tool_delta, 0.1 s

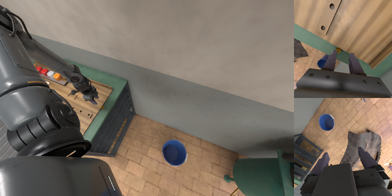R 358 564 -228, 0 100 0, 57 0 -82, 94. L -378 727 383, 0 100 0, 2 0 100, 40. Base. Head 55 61. Camera 831, 0 87 48, 100 0 0

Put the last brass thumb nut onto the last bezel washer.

L487492505500500518500 B500500500
